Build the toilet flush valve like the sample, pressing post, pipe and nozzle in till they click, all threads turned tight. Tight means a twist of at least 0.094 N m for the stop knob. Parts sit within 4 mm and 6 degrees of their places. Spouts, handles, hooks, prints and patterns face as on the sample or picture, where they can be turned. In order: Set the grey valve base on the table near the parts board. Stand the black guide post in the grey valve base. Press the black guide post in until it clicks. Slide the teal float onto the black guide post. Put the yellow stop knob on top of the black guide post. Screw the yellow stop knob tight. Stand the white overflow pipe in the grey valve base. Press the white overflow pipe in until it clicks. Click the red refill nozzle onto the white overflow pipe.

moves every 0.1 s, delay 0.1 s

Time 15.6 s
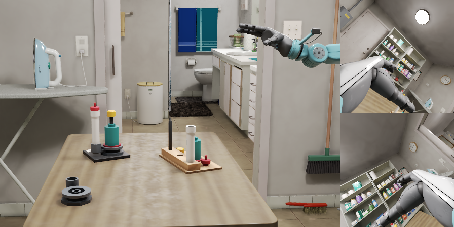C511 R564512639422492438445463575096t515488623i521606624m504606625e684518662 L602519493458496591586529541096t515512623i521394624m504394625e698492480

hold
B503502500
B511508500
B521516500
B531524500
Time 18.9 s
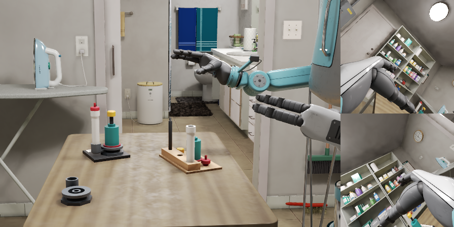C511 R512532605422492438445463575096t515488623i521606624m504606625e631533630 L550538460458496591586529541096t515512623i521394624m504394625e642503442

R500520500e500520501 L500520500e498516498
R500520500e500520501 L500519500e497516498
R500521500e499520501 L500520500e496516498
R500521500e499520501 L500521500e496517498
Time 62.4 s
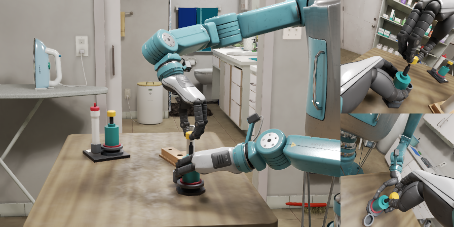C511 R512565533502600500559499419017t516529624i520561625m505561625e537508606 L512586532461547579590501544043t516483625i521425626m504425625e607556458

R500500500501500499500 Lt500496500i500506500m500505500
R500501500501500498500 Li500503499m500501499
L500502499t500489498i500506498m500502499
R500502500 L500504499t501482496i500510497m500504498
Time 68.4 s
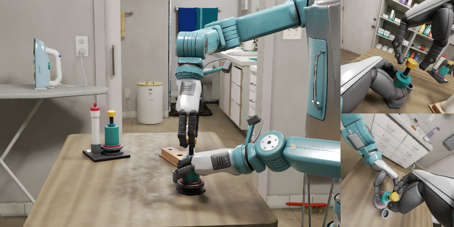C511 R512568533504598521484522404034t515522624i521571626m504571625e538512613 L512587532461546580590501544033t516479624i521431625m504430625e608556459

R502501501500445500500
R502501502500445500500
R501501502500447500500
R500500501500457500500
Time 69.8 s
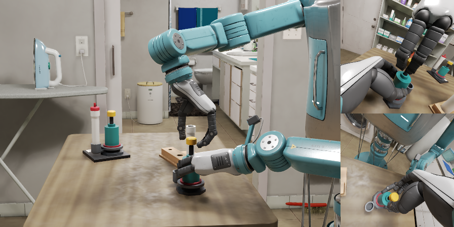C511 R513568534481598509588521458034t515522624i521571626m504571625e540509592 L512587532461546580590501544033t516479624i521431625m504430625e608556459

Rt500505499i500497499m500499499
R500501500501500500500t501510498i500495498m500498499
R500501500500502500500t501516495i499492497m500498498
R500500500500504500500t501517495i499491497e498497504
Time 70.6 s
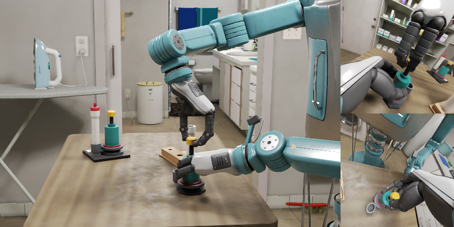C511 R513569534483598512580521444018t515530624i522563624m504564624e539509595 L512587532461546580590501544033t516479624i521431625m504430625e608556459

R498500498499553500500e495504537
R497500498499555500500
R497500498500555500500
R497500499500555500500
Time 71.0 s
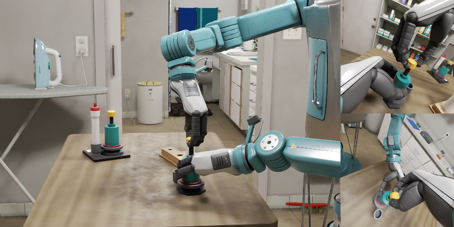C511 R513569534495598521521521404018t515530624i522563624m504564624e538511610 L512587532461546580590501544033t516479624i521431625m504430625e608556459

R497500500499555500500
R497500500499555500500 Lt496482496m500507498
R496500500500555499500
R496501501500555499500e501502489
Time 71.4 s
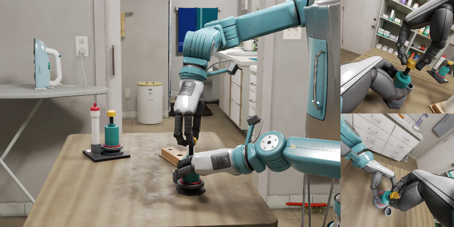C511 R512569533511598517445521419018t515530624i522563624m504564624e537511615 L512587532461546580590501544033t516479624i521431625m504430625e608556459

R497500502500555500500e501503484
R497500502500554501500
R497501502500555500500
R498500503500555500500e507506471
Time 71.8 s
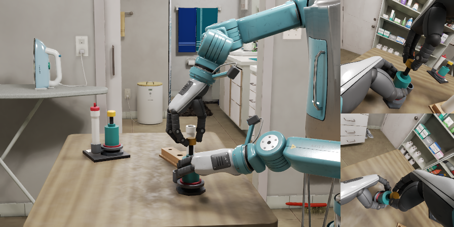C511 R512569533520598505406521474018t516530624i522563624m504564624e538513609 L512587532461546580590501544033t516479624i521431625m504430625e608556459

R499500503500554500500e505497470
R500501503501554500500e504491469
R500501503501555500500e504487469
R500500503500553500500e506490472
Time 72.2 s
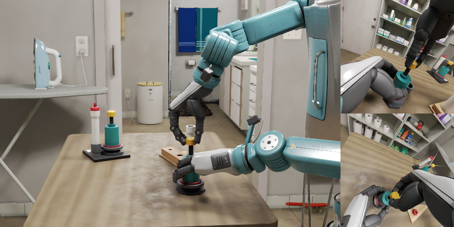C511 R512569534518598489416521550018t516530624i522563624m504564624e541513596 L512587532461546580590501544034t516479624i521431625m504430625e608556459

R501500503500542500500
R501500502500530500500e504494485
R500501501500516500500
hold
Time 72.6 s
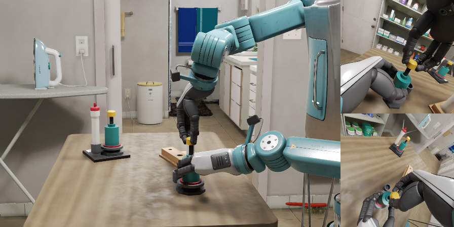C511 R512569534507598480467521592018t516530624i522563624m504563624e543510586 L512586532461546580590501544034t516479624i521431625m504430625e608556459

R500500501
hold
Rt501512496i499493498
R499501501500498499500t500504499i500498500m500499500
R499500501500497499500t500499500i500501500m500501500
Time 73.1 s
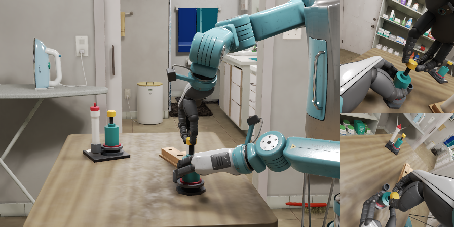C511 R512569534504598480476520595018t516530624i522563624m504563624e543510586 L512586532461546580590501544034t516479624i521431625m504430625e608556459

R500500500499496500500m500502500
R500501500499494500500t500499500i500502500m500503500
R499501500500486500500t500499500i500503500m500503500
R498500499500476500500t499496499i500505500m500505500
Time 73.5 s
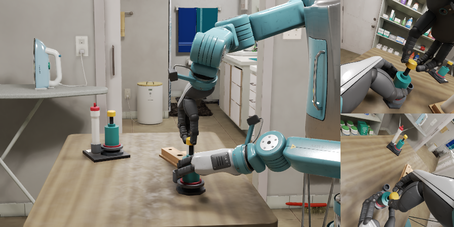C511 R512569534506598480471520593023t516527624i522564625m504565624e543510587 L512587532461546580590501544034t516479624i521431625m504430625e608556459

R498500498499463499500t499495500m500504501e491493519
R498501498499453499500t499496500i499504501m500504501
R499500498500448500500e491500529
R499500497500447500500t499500500e495509530
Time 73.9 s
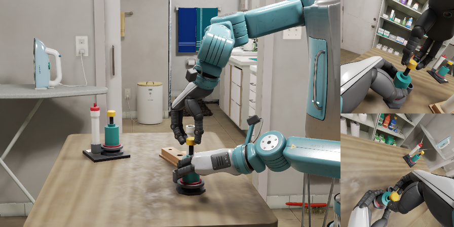C511 R511569534515598485429521567032t516522624i522569625m504570625e539507594 L512587532461546580590501544034t516479624i521431625m504430625e608556459

R499500497500447500500e497509530
R500500497500446500500e498509529
R501501498500446500500
R501501498500447499500
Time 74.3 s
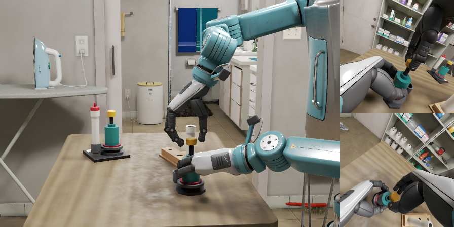C511 R512569533520598501402520496034t515522624i521571626m504571625e538511607 L512587532461546580590501544034t516479624i521431625m504430625e608556459

R501500498500447499500
R501500499500447500500
R501500500500446500500
R501500500500446500500
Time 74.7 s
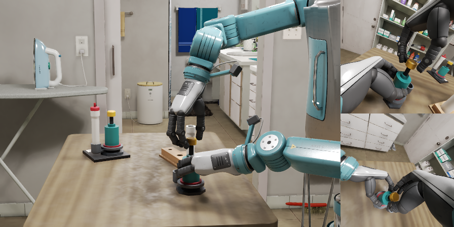C511 R512569533514598516434521428034t515522624i521571626m504571625e537510615 L512587532461546580590501544034t516479624i521431625m504430625e608556459

R502500499500446500500
R503501500500446500500e500498484
R502501501500446500500
R501500501500446500500
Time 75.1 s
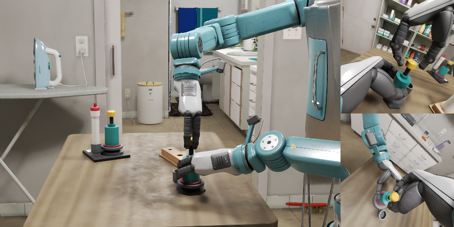C511 R513569533499598521505521402034t515522624i521571626m504571625e537509612 L512587532461546580590501544034t516479624i521431625m504430625e608556459

R502501501500446500500e504496466
R501500502500448500500
R500500502500458500500
R500501501500470500500
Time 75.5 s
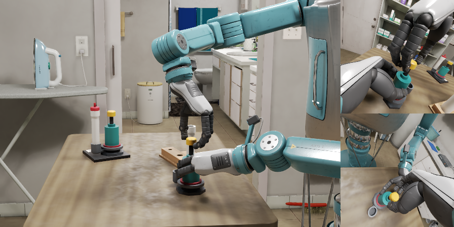C511 R513569534486598515566521428034t515522624i521571626m504571625e538508598 L512587532461546580590501544034t516479624i521431625m504430625e608556459

R500500500500483500500
R500500500
hold
hold
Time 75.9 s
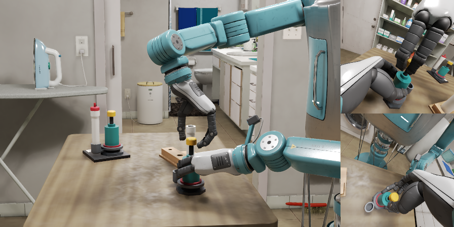C511 R513569534482598509589520458034t515522624i521571626m504571625e540507591 L512587532461546580590501544034t516479624i521431625m504430625e608556459

hold
hold
R499501500
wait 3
R499500500500498501500t500506500i500494500m500495500
R499500500500497501500t500511500m500489500
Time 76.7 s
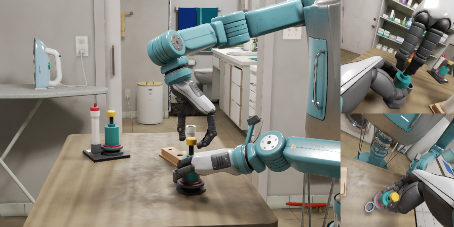C511 R513569534481598509589520458034t515522624i521571626m504571625e540507592 L512587532461546580590501544034t516479624i521431625m504430625e608556459

Ri500494500
R500501500500500500500t500499500i500494500m500495500
R500501500500502500500t501503499i500497499m500500499
R499501500500504500500t501512497i500494498m500498499
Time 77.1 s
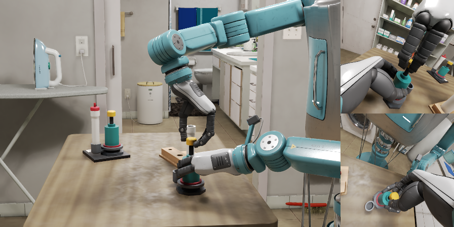C511 R513569534480598508589521460021t515527625i521563626m504563626e540507591 L512587532461546580590501544034t516479624i521431625m504430625e608556459

R499500499500512500500t502518495i499492497m500497498
R499500499500523500500t501513496i499494498
R499501498500537500500t501513496i499492498m500495498e493502528
R498500497500548500500
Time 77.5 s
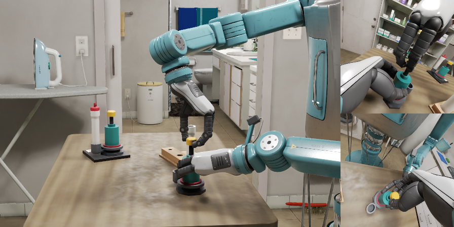C511 R512569534482598512580522444019t515530624i521563625m504563625e539508596 L512587532461546580590501544034t516479624i521431625m504430625e608556459

R498500498500553500500t501514497
R497500498499554500500t501516496i500490497
R497500499499554500500t501518494i500489496m501495498e496494525
R497501499499553499500t501519494m501494498
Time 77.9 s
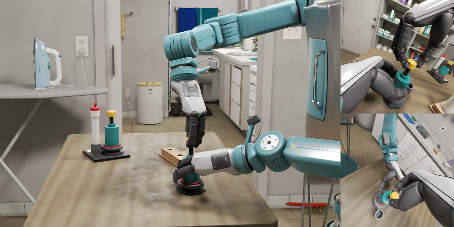C511 R512569534495598521521522405018t515530624i521563625m503562625e537509609 L512587532461546580590501544034t516479624i521431625m504430625e608556459

R497500499499552499500
R497500500500552500500
R497500501500553500500
R497500501500554500500e500499490
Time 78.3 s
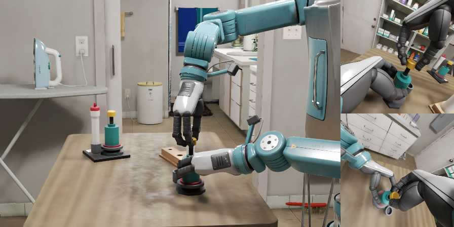C511 R512569533512598517441521422017t515530624i522562625m504562625e536506615 L512587532461546580590501544034t516479624i521431625m504430625e608556459

R496501501500555500500e503509485
R497500502500555500500e505516480
R497500503500555500500
R498501503500555500500
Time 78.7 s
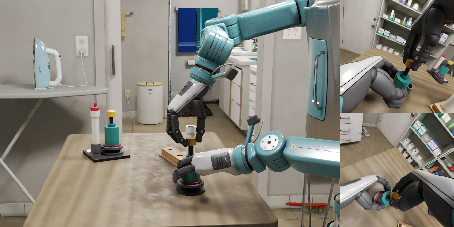C511 R512569533521598505405521479017t515530624i522562625m504562625e537510609 L512587532461546580590501544034t516479624i521431625m504430625e608556459

R499501503500555500500e507504471
R499500503500554500500
R500500503500554500500e508499469
R501501503500554500500e507493471
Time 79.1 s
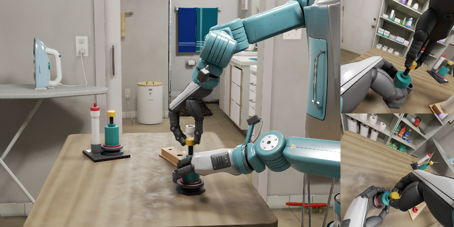C511 R511569534516598486425522562017t515530624i522562625m504562625e540513597 L512587532461546580590501544034t516479624i521431625m504430625e608556459

R501500502501545500500
R501500502501533500500e505496483
R500500502500518500500
R500500501500507500500
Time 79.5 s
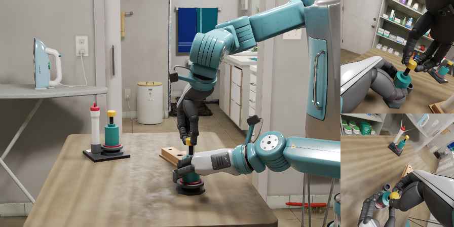C511 R512569534506598480473521594017t515530624i522562625m504562625e543511586 L512587532461546580590501544034t516479624i521431625m504430625e608556459

Rt503518494 L501506499
hold
Rt502516495i499491497m500495498
R499500501499498500500t500507498i499496499m500498499
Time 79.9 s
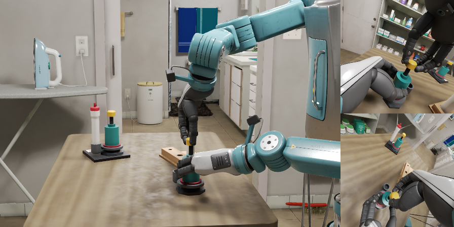C511 R512569534505598480476520595018t515530624i522562625m504562625e543511585 L512587532461546580590501544034t516479624i521431625m504430625e608556459

R499500501499496500500t499500500i500501500m500501500
R499500500500495499500t499499500m500502500 Lt495481496
R499500500500495499500t499499500i500502500m500502500
R499501500500488500500t500499500i500503500m500503500
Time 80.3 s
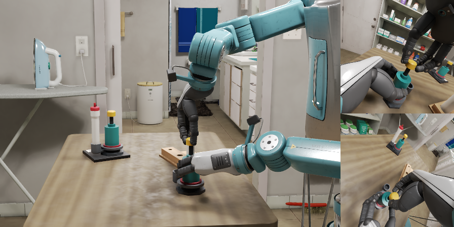C511 R511569534506598480472521594022t515527625i522563625m504563625e543511586 L512587532461546580590501544034t516479624i521431625m504430625e608556459

R499501499500479500500t500497499i500505500m500505500
R498500498499466500500t500495499i500506500m500507500e491493518
R498500498499454500500
R499501498500448500500t500498500i499503500e491498529
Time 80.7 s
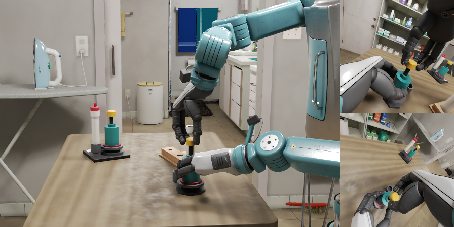C511 R511569534513598484438521576032t515523624i522569625m504569625e541509591 L512587532461546580590501544034t516479624i521431625m504430625e608556459

R499501497500447500500e494505529
R499500497500447499500e496508530
R500500498500447499500
R501500498500446500500e498504527
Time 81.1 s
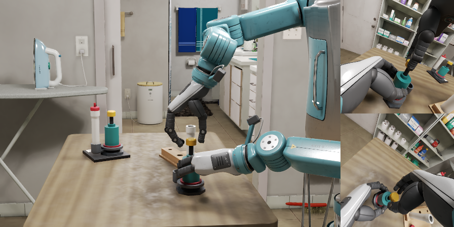C511 R511569534521598496404521519035t515522624i521571625m504571625e538510603 L512587532461546580590501544034t516479624i521431625m504430625e608556459

R501500498500446500500
R501501498500447500500
R501501498500447500500
R501500499500446500500
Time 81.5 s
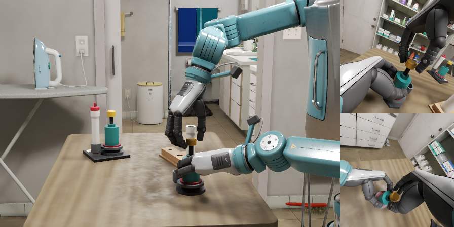C511 R512569533516598514425521438035t515522624i521571625m504571625e537510613 L512587532461546580590501544034t516479624i521431625m504430625e608556459

R501500500500446500500
R502500500500447500500
R502500500500447500500
R502501501500446500500e500498479
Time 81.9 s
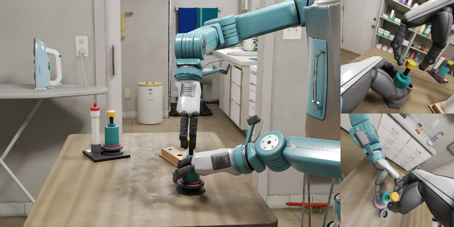C511 R512569533501598521491521403035t515522624i521571625m504571625e537510614 L512587532461546580590501544034t516479624i521431625m504430625e608556459

R502501501500445500500
R501500501500446500500
R502500501500447500500
R501500501500455500500
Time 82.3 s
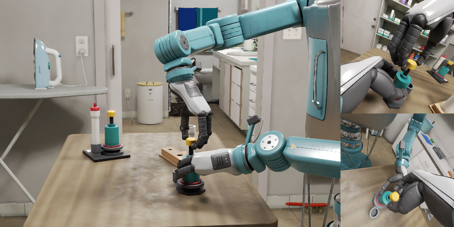C511 R512569534486598516564521426035t515522624i521571625m504571625e538509603 L512587532461546580590501544034t516479624i521431625m504430625e608556459

R500500502501467500500
R500500501501481500500
hold
R499501500500499501500
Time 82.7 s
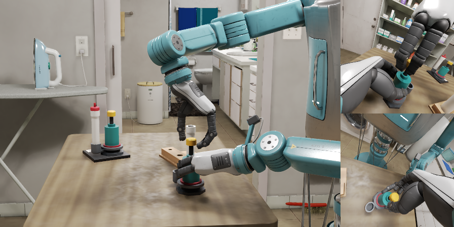C511 R513569534482598509588520458035t515522624i521571625m504571625e540508592 L512587532461546580590501544034t516479624i521431625m504430625e608556459

hold
R499501500500500500500
hold
hold
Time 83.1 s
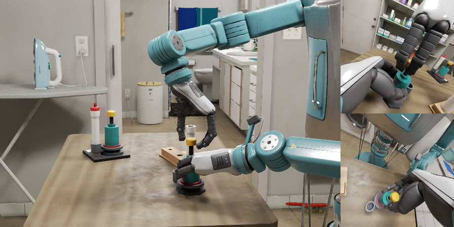C511 R513569534481598509588521458035t515522624i521571625m504571625e540508592 L512587532461546580590501544034t516479624i521431625m504430625e608556459

R500500500500499500500t500502500i500499500m500499500
R500500499500497500500t500507500i500494500m500494500
Rt500511500i500489500m500489500
R499500500500500500500t500504500i500498500m500499500
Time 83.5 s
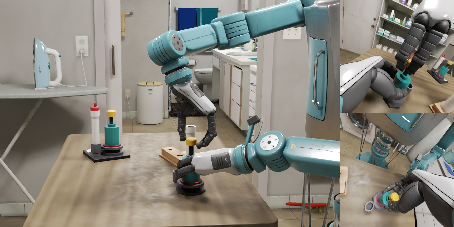C511 R513569534481598508589521460027t515526624i521568625m504568625e540508591 L512587532461546580590501544034t516479624i521431625m504430625e608556459

R500500500500502500500t501509497i500497498m500501499
R500500500500504500500t502515495i500495497m501500498
R500501499500512500500t502516495i500493498e496500511
R500500498499523500500t502515495i500492498m500496499
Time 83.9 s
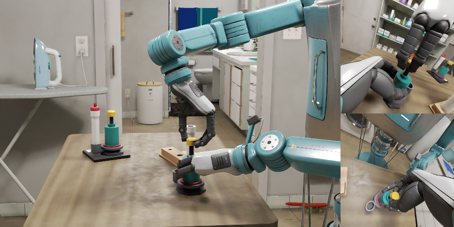C511 R512569534481598510587521456020t515530623i521564624m504565624e540508592 L512587532461546580590501544034t516479624i521431625m504430625e608556459

R500500497499537500500t501515496
R499500497500548500500i499492498
R498500497500553499500e495500534
R498501498499554500500
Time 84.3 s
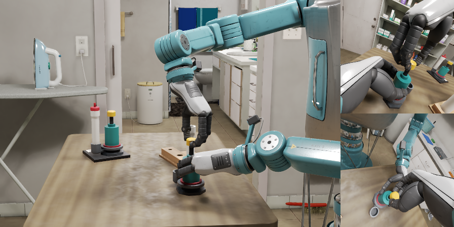C511 R512569534489598519548522415019t515530624i521563624m504564624e538510603 L512587532461546580590501544034t516479624i521431625m504430625e608556459

R497500498499554500500
R497500499499553500500
R497501499500552500500
R497501500500552499500
